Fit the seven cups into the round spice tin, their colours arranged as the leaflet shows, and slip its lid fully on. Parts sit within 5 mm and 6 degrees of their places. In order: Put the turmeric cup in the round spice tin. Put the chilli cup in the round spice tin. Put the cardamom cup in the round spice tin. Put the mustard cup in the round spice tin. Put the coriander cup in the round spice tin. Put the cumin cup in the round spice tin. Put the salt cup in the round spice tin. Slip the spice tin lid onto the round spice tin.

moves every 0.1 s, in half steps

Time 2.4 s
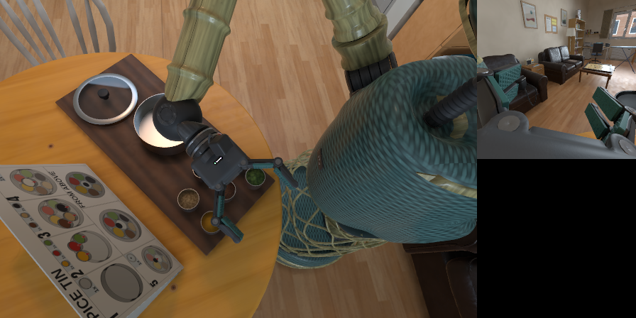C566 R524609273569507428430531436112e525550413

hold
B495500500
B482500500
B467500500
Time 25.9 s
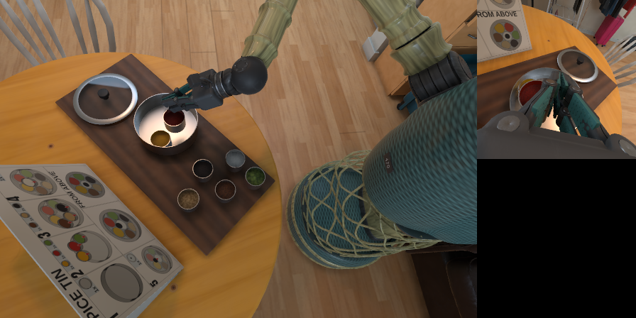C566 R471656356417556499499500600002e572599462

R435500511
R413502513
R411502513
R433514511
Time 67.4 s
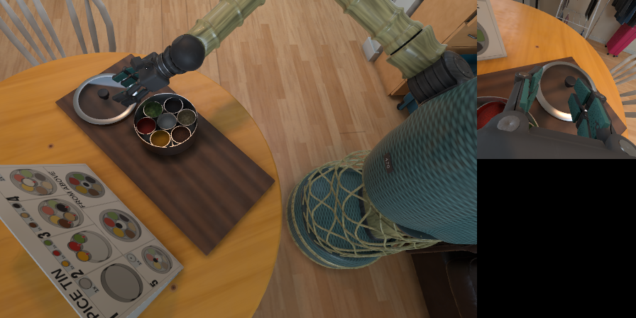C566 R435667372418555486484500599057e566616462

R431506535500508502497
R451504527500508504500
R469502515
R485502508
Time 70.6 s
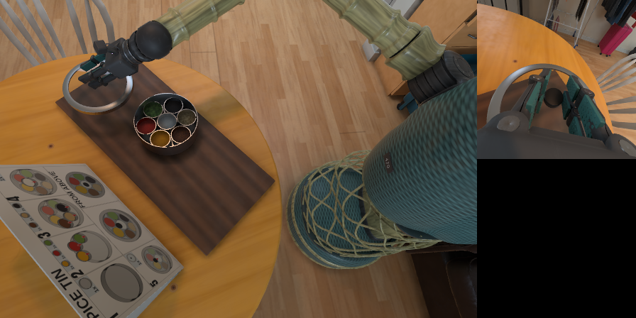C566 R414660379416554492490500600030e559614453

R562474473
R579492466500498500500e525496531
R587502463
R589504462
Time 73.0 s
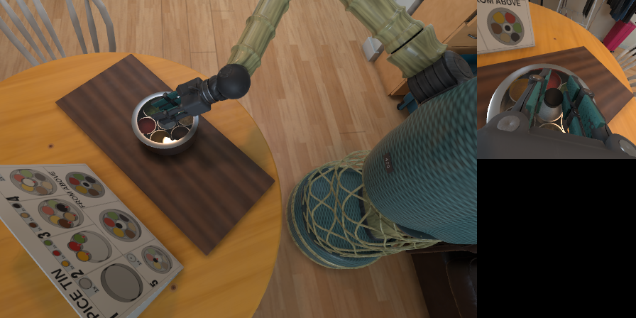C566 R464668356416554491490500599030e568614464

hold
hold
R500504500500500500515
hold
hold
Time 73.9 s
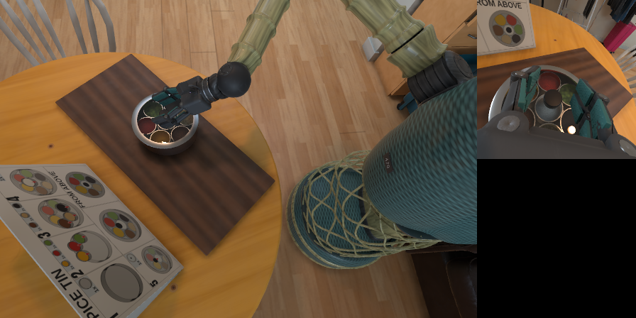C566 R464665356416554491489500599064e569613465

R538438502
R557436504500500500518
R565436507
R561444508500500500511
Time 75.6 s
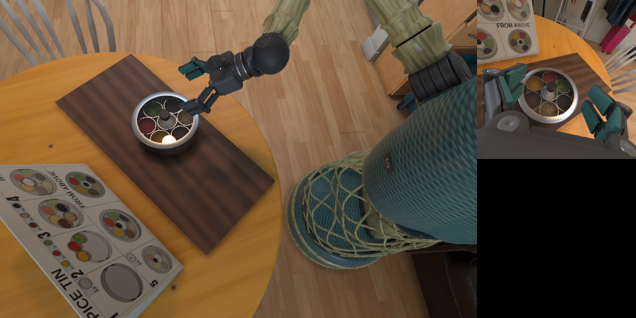C566 R482645358416554491489500599100e581602472

hold
hold
hold
hold
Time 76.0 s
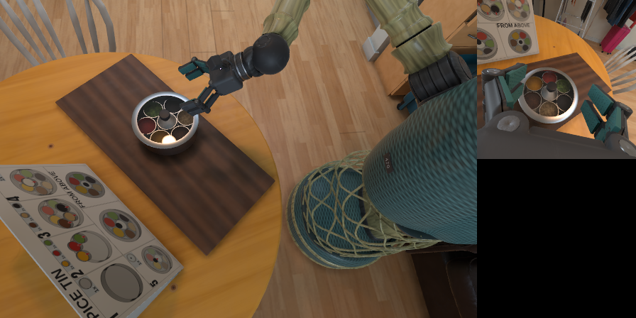C566 R482645358416554490489500599100e581602472

done
